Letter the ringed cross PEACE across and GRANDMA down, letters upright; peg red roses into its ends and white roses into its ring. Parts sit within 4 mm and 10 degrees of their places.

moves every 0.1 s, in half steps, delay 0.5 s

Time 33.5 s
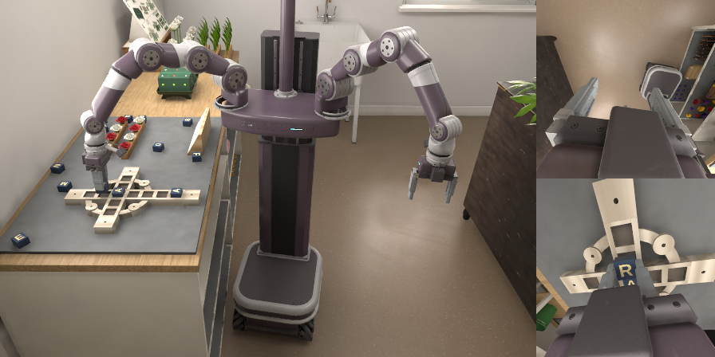C533 R358711565494599492501508600035e405607597 L621691519500600499402500518094e592589564

R503516499516500516500
R503512497513500513500
hold
hold
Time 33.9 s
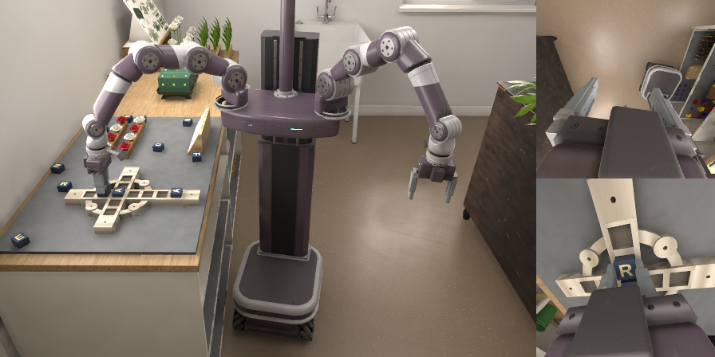C533 R357714566493599491501509600035e404609597 L620691519500600499402500518094e592589564

hold
R501500503500500500515
hold
hold
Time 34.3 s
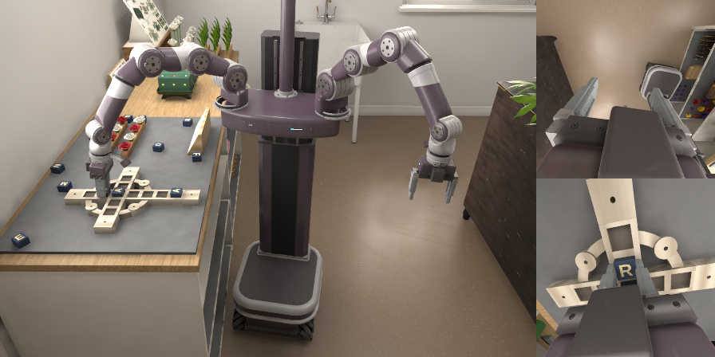C533 R358716565485599500501500600035e406610593 L621691519500600499402500518094e592589564

hold
R501486504
R500464506
R496448524
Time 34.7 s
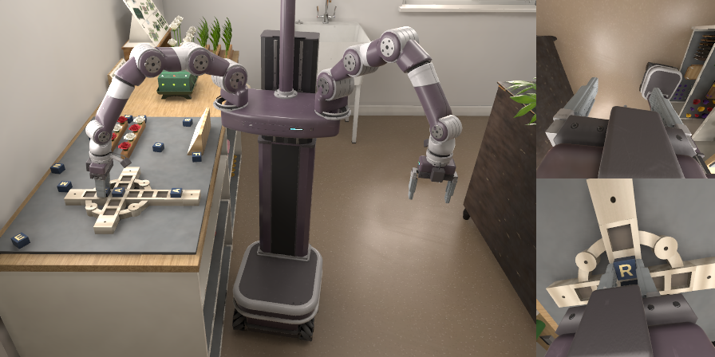C533 R358717565486599500501501600049e406610593 L621691519500600499402500518094e592589564

R493448553499502502500
R491456585499504502500
R487466611501504503500
R484474625501504503500
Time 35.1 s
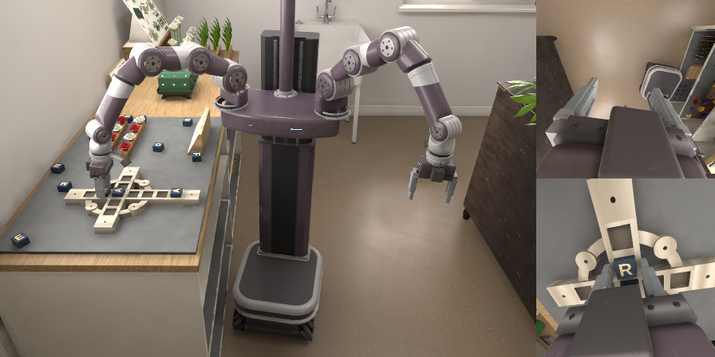C533 R358715566486599500501500600050e406610593 L620691519500600499402501518094e592589564

R483480629501504503500
R482486633501506503500
R484490634503506503500
R483492634503506503500
